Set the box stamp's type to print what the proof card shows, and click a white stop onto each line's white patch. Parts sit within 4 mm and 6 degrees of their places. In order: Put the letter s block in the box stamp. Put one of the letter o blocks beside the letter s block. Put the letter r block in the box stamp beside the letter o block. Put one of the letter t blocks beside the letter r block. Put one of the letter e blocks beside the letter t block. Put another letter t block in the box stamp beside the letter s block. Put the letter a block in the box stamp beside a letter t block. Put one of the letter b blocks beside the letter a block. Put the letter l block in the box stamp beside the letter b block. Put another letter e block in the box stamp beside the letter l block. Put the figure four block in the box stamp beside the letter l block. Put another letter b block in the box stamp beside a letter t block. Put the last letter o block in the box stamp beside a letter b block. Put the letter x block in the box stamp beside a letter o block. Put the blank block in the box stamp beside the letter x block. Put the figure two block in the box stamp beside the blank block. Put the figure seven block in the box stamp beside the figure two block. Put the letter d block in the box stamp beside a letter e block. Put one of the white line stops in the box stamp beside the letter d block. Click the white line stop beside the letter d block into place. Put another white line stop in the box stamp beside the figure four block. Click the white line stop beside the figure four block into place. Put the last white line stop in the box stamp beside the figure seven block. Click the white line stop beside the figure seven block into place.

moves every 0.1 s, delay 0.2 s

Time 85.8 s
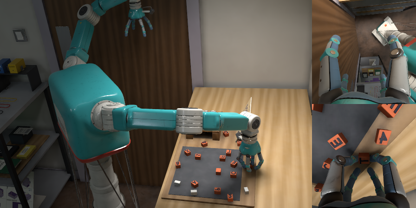C530 R569765564503600491591493458030t500476623i524500623m500519622r480500622e507685537 L458669742500600500544500410126t500573623i573500623m500427623r427500623e394644755

Rm500497499r504500499
R498497500
R498494500501500500500
R499489499
R499486501500503500500
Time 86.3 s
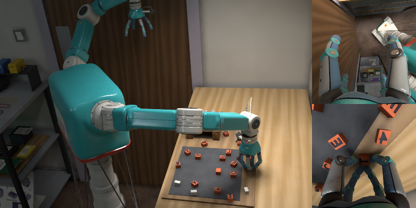C530 R569764564503600491590493458019t500477623i522500622m500508618r491500618e507684536 L459669742500600500544500410126t500573623i573500623m500427623r427500623e394644755

R496483508501516499500t500507497i490500496m500501500r499500500
R493481515502532498500
R491480524503544498500m500501501r498500501
R488480532504551498500r499500500e502487510
R486480540504554497500t500508497i489500496m500499500r501500500e502483514
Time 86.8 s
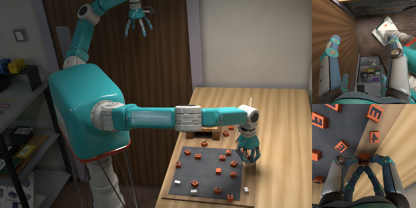C530 R567756568503600493572493430019t500476623i522500623m500509618r490500618e507680537 L458669742500600500544500410126t500573623i573500623m500427623r427500623e394644755

R484480545504555498500
R482481550504555499500
R480482554504555500500
R479483556504555500500
R479485557504555501500t500507497i490499496m500501500r499500500
